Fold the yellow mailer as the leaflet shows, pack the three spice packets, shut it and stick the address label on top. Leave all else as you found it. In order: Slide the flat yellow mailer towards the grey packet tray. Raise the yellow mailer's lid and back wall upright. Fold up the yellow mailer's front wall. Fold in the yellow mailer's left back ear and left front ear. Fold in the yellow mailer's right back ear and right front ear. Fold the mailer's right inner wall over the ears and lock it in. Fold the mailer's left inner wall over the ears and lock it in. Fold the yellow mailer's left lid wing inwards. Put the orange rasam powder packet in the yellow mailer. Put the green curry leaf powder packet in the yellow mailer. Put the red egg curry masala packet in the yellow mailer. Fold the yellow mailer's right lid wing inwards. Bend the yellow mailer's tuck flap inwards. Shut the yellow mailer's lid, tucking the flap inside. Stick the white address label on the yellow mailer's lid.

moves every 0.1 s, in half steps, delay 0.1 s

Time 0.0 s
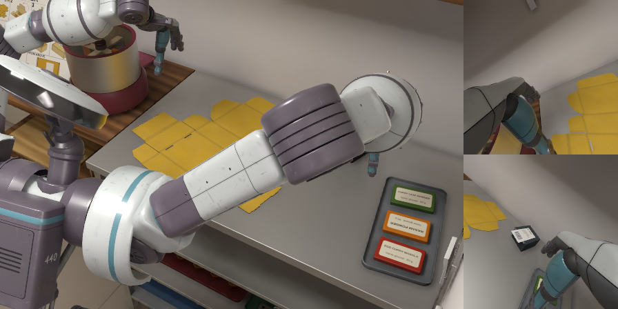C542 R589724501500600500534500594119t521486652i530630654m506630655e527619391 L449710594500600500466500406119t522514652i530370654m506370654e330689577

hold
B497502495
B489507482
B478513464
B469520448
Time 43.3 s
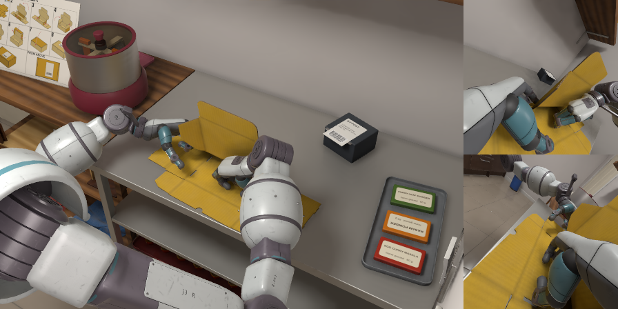C542 R499774514507599513420498560018t522531629i526585631m509554591e509736385 L469757538560539430424501435056t521494654i521389654m508446593e322765502

L523468530
L531468540i501512500
L539478550i501508500
L546492561i501502501
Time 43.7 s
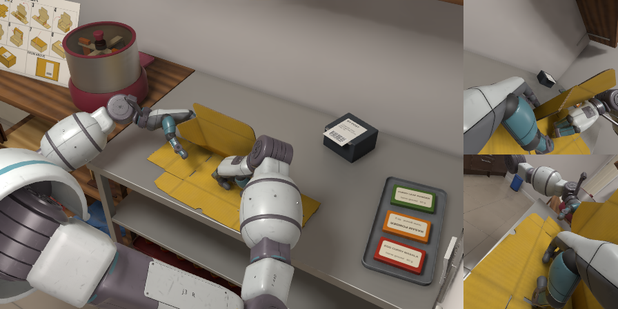C542 R499774514507599513420498560018t522531629i526585631m509554591e509736385 L472751543559539429423500436051t521494654i521400654m508446593e327763507

L548506565i500497501
L546520561i500495501
L541534558i500492500
L524532554503496502500i500491499
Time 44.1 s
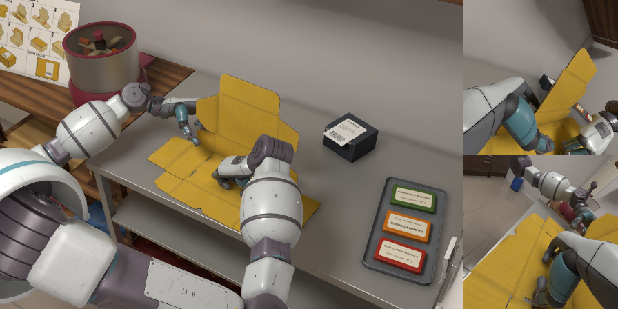C542 R499774514507599512420498560018t523531629i526585631m509554591e509736386 L482751556558539429423500436051t521494654i521399656m508446593e341758515

L496522553507494507500
L467508550512494510500i500496499
L447500544518494517500
L442498533525494524500
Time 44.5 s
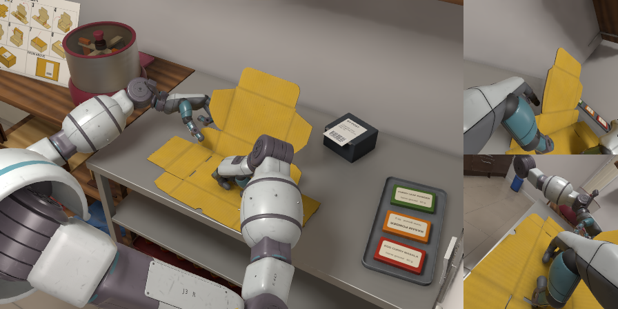C542 R499774514506599512420498559018t523531629i526585631m509554591e509736386 L480754565559544432424500434055t521494654i521391655m508446593e340756519

L448492523532492531500
L451484508535492535500
L447474496531492533500
L447472479529492529500
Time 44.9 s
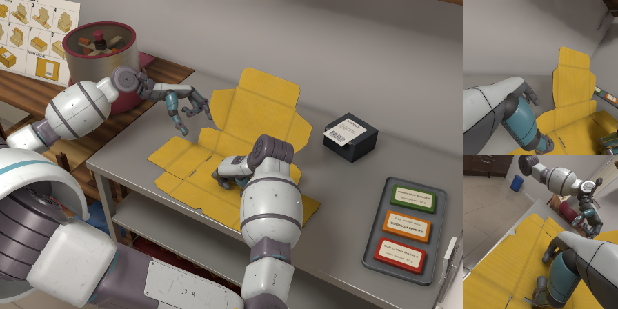C542 R499774514506599512420498559018t523531629i526585631m509554591e509736386 L468752570551569448428500430056t521494654i521390654m508446593e327750526

L453472462527492528500
L462476449527492528500
L468480440528490526500
L474486449523492520500
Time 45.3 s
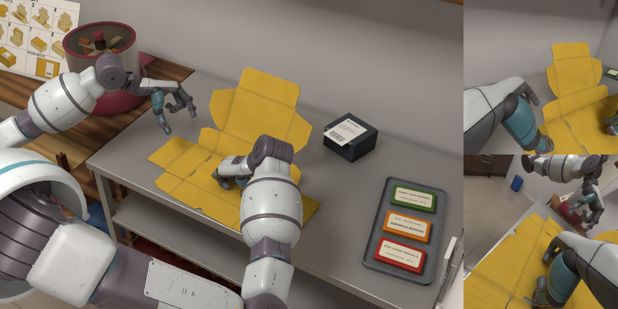C542 R499774514506599512420498559018t523531629i526585631m509554591e509736386 L455746562536589471434503425056t521494654i521390654m508446593e316745529

L489496473511496509500
L499502497502500504500
hold
L507506504
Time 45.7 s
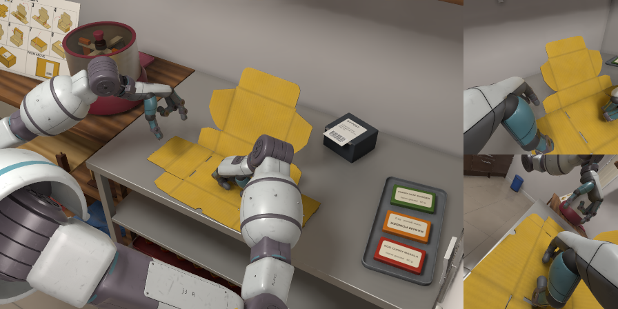C542 R499774514506599512420498559018t523531629i526585631m509554591e509736386 L451744557532593480436505423056t521494654i521390654m508446593e315744530

R504528501 L504512483503496507500t500499499i500505500
R504506501t501494504i498506504m500500501 L499522447515486517500t500495500i500508497
R504488501t501493504i498507504m500500502 L499528415522478524500t501493498i501511491
R504478501 L505528402522476524500t501491492i501507492
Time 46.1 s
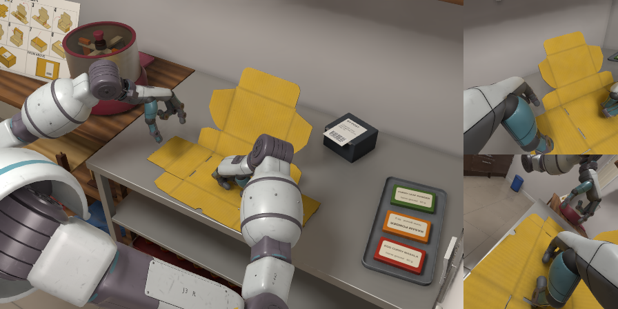C542 R499773514506599512420498560023t523528632i525588633m509554592e510735386 L450747551526596488441506419050t521491653i521397653m508446593e318748527

R510474507498500503500i500503501 L510526398520476520500t502489485i501504492
R526480522491496506500i500501500 L516526400517478518500t500497494i501503493
R540490538486494510500 L524526403513480516500t500500497
R543504543485496512500 L532528408510482514500t500499496i500500498e586526464
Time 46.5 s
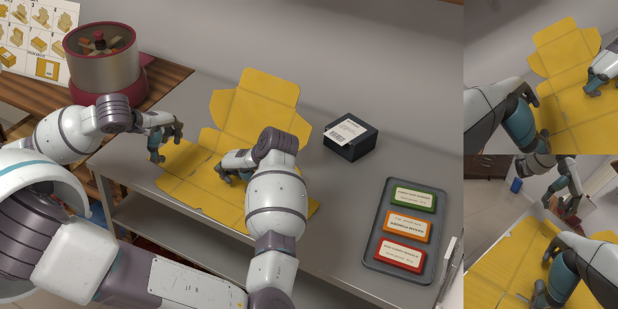C542 R502768515504599510419498559029t524524633i525592635m509554593e511733390 L452752533515599503453510412035t523480642i523404643m508446593e329753522

R535516535487500508500 L540530411509482511500t500497495i500500499e587524459
R518524517 L545534414506482509500t501497496e590524451
R503530502 L550546425506480506500e581524446
R499530497 L550562447502476504500e566524443
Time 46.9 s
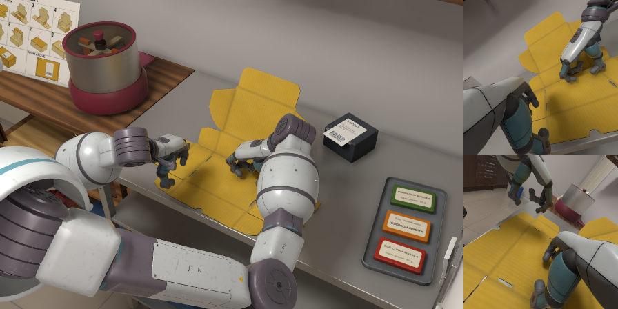C542 R509772522497600501418497558029t524524633i525592635m509554593e511731402 L460759513506599512466513407033t523479639i523405640m508446593e351760510

R500528500 L541562467499478502500e545520450
R500536500 L522550488
R498542499 L509534501500498500500
R498542499t500499502 L503526507
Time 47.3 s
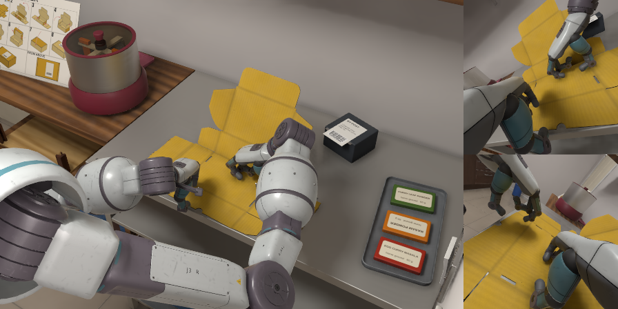C542 R509773522498600502419498558029t524525632i525593634m509554593e510731402 L467769507503599513478513403033t524479639i523405640m508446593e357763503

Ri499499502 L503520507
Rt501498503 Lt500501500
Ri500499503 L503514507
Lt500502501
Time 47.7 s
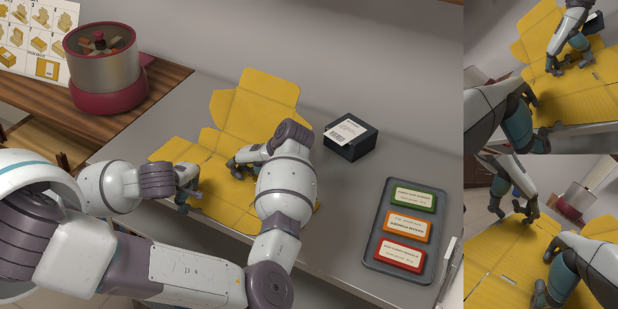C542 R509773522499600502419498558029t524524632i525593633m509554593e510731402 L467771506503599513477513403032t523478637i523405640m508446593e356763502

Rt501498504i499499504
L503510509t500502502
Ri499500504 Lt500502502
L506508513
L511508517t499502502
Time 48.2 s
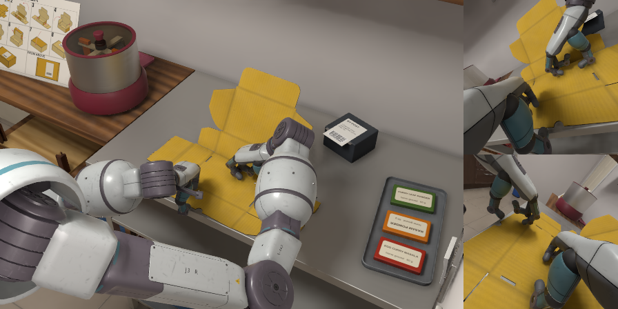C542 R509773522499600502419498558029t524524633i525592634m509554593e510731403 L467771507503599512477513403034t523479638i523405640m508446593e356763502

L509508518500500493500
Rt501498503 L503506514497500476500t500501502
Ri499501503 L497506512494504465500e425514498
Ri499501504 L499506512493514464500t502500501e412508506
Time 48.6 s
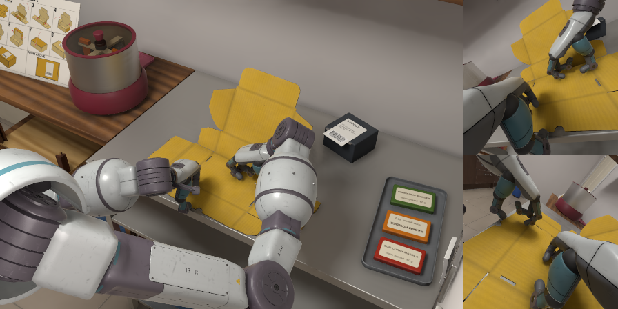C542 R509773522499600502419498558029t524524633i525592635m509554593e510731403 L468770508514599510479513403035t522481639i523405640m508446593e353764502

Ri499502504 L505508511492528473500t502499500e414496522
L515508510496544485500e427478545
Rt501498503 L522506507499556494500t502498500e441464564
L523506505499562497500e450456572
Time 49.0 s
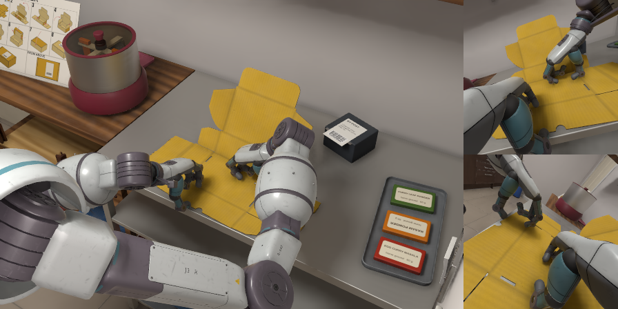C542 R509773522499600502419498558029t524524633i525592635m509554593e510731403 L469770508530596500458513410035t523481639i523405640m508446593e337763507

Ri499503503 L521502504499554497500t501498500e463458564
L516498508499536497500t501497499
Ri499504503 L511492509502514501500
L508484510507494504500t500495498
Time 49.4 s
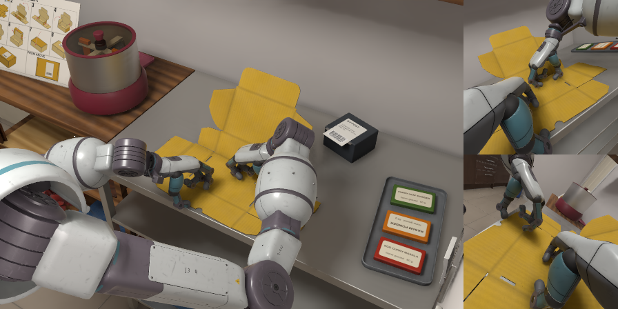C542 R509773522499600502419498558029t524524633i525592635m509554593e510731403 L472770508528596490431513429036t525482640i523405640m508446593e330755519

L508478510512482508500t498495498
Rt502498503 L508474513515478510500t498494497
L509470516517480511500
Ri499504503 L512468518521484509500t499493496
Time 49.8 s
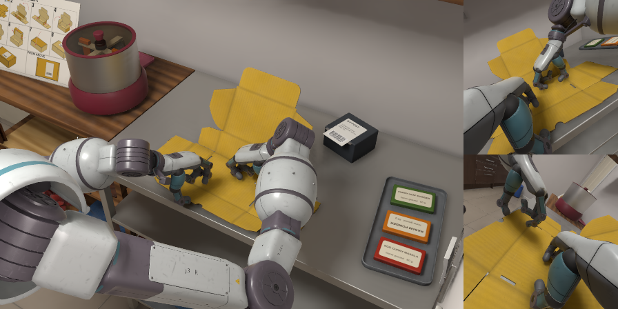C542 R509773522499600502419498558029t524524633i524592635m509554593e510731403 L471765509523597501439515422036t524482640i523405640m508446593e337756518

L514466522523488505500t499493496
L515468524524490504500e538484515
Rt501497503 L517472528521494502500
L517476533518496498500t498496498
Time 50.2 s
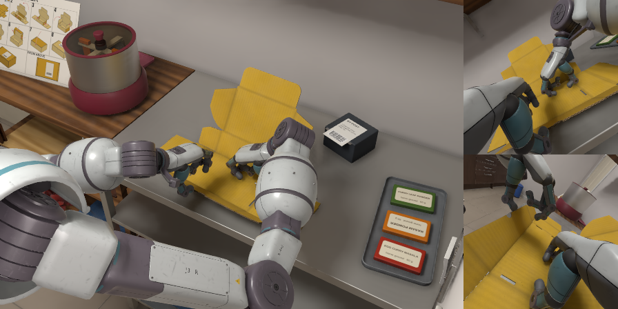C542 R509773522498600502419498558028t524525633i524592635m509554593e510731403 L473757513519596520445527421032t524477637i523405640m508446593e348754520

L516480537518498495500t498497499
Ri499504504 L517484540517500492500t497498500
Rt501496504 L520494542513500494500
L522508546504500501500e502486518
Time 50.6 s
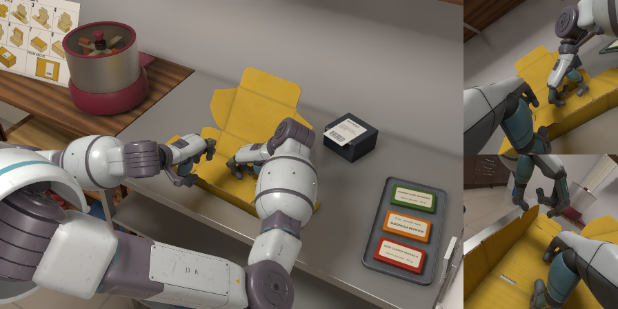C542 R509773522499600502419498558029t524524633i524592635m509554593e510731403 L476753520523592531447538424032t523478637i523405640m508446593e348752523

L526520548496500507500t499499501e508486517
L525528550489500509500e512488515
Ri499505503 L524530547483500511500e514488512
L524528547482500512500t500499501
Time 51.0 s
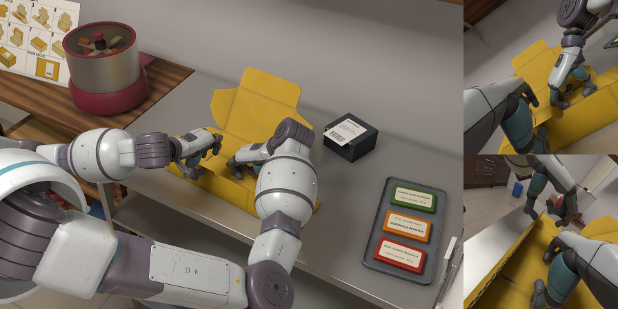C542 R509773522499600502419498558029t524524633i524592635m509554593e510731403 L480756527518595526446531422033t522478637i523405640m508446593e350749525

L522526543483502511500
L517526535486502510500t500498501
L512522529490500508500
Rt500495503 L508518520
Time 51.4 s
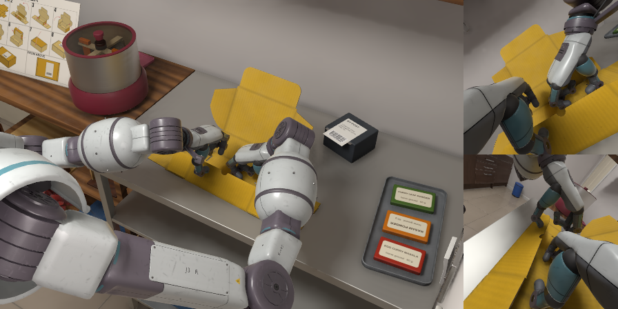C542 R509773522499600502419498558029t524524633i524592635m509554593e510731403 L483761534510599514443517419035t523480638i523405640m508446593e355747527

Ri499505503 L506516516
hold
Ri499506504
Lt499495500
hold
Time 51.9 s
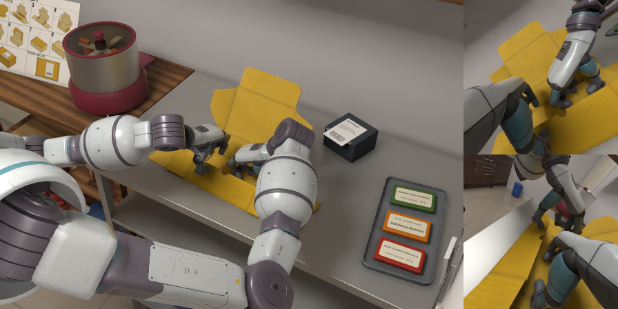C542 R509773522499600502419498559029t524524633i524592635m509554593e510731403 L483761534509599513443516419035t524481639i523405640m508446593e355747527

hold
L505510511504502498500t497498505i499497505
L503504507504504498500t496501509i498494510
Rt500495504 L498498496509504494500t496500512i498495513
L492494483514502490500t493502511i499491510
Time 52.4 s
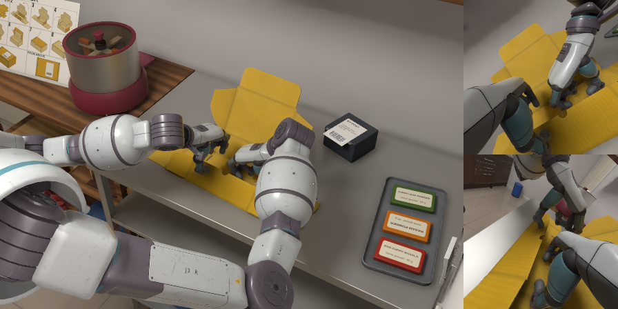C542 R509773522499600502419498558029t524524633i524592635m509554593e510731403 L483760534510598514443518420039t522482644i522400647m508446593e355747527

R499544497499498502500t500494504 L489490473517500489500t498504507i501494505
L488486471518500488500t498507503i500488501e476508496
L486484467518500488500t503512501i500488500
Ri499507504 L483486467514502490500t504515500i500486500
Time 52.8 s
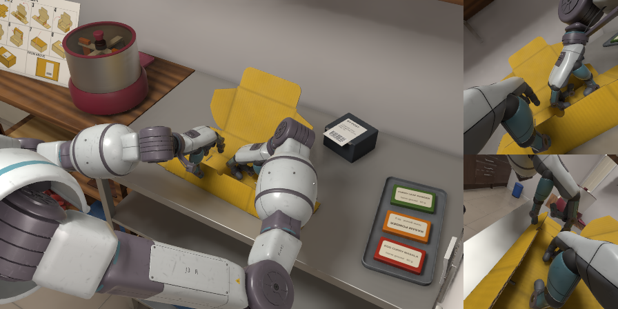C542 R509773522498600502419498558029t524524633i524592635m509554593e510731403 L480756528519595526445532423051t518488654i521389655m508446593e351749526

L483506479496502502500t504518499i500488499
L483524493477500516500t503518498i501490498
L473520497475500520500t500513498i500493498
L461500501478502514500i500496499e482494512
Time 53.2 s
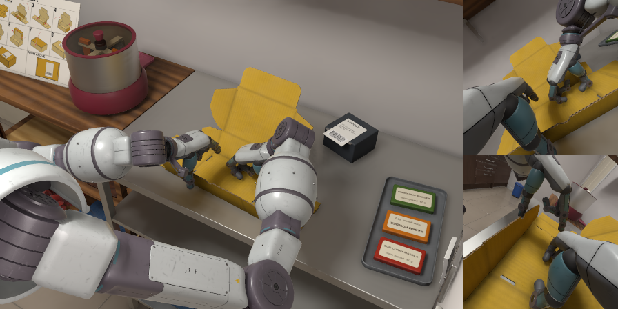C542 R509773522499600502419498558029t524524633i524592635m509554593e510731403 L475757523515597520443525422080t522510653i522373653m508446593e348750524

Ri498508504 L440478525472506503500e439486524
L426462554461510491500e395478531
L417464575458516484500
L419472583462518482500
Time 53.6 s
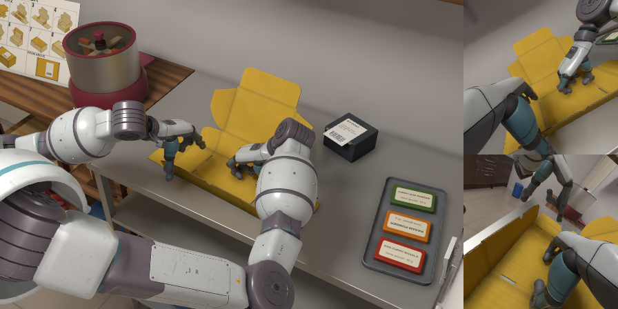C542 R509773522498600502419498558029t524524633i524592635m509554593e510731403 L459751530518598494437506422085t521514652i522370653m508446593e329746530

L431480593466518480500
Rt499493503i498508503 L448488604470516480500
L475494613476516482500
L501498618481514485500
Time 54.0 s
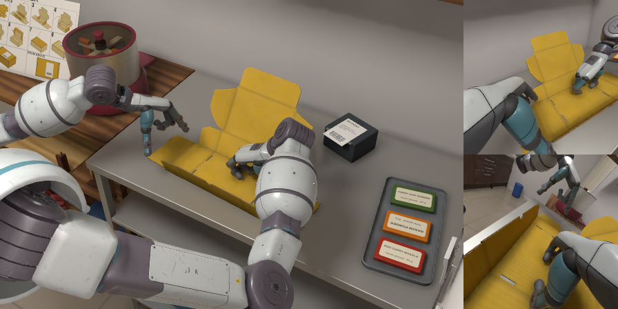C542 R509773522499600502419498558029t524524633i524592635m509554593e510731403 L448747549528591471428500431085t521514652i521370653m508446593e307738533

L524502616488510490500
L540508606491510492500
Ri498509504 L549532571492512497500
L551560536493514503500
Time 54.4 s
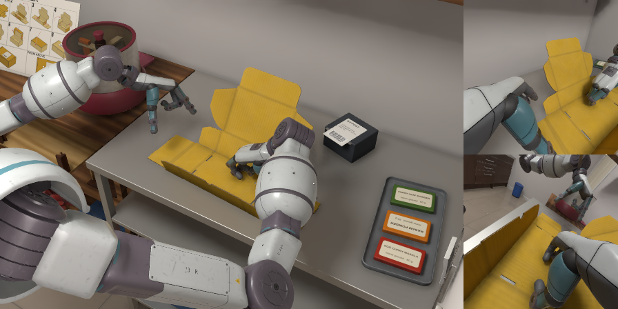C542 R509773522499600502419498558029t524524633i524592635m509554593e510731403 L453747568531587461423499437085t521514652i521370653m508446593e312735538

Rt499493504 L553586504491520511500
L549590484489526517500
L522558474489526517500
Rt500493504i498509504 L491518470492520516500
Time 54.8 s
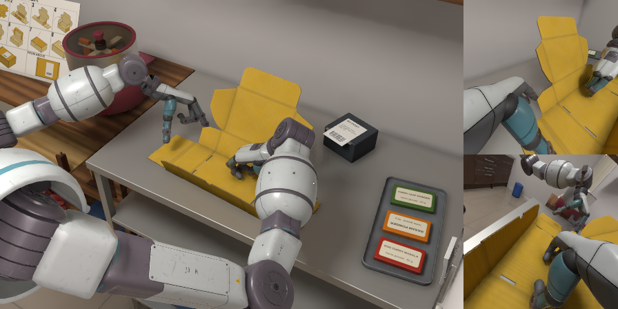C542 R509773522498600502419498558029t524524633i524592635m509554593e510731403 L462763567516586451414488451085t521514652i521370653m508446593e326736539

L473494468493518514500
Rt500493503i498509504 L474488466492520512500
L487488462493520510500
Ri498510504 L498488456496514509500
